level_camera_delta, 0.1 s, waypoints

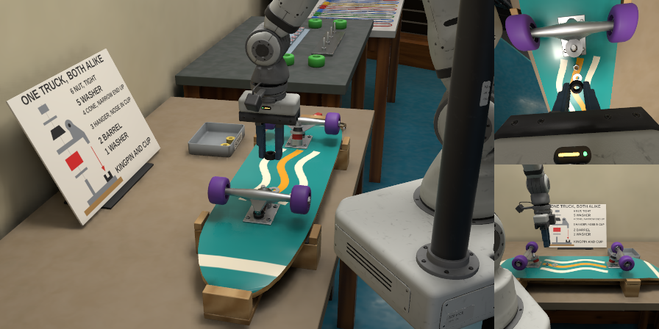R 33 495 1107, 1 100 7, -96 -1 27, 22. Base. Camera 1489, -1 43 90, 100 3 0

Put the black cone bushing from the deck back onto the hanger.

R481495434519500494492 B501500500
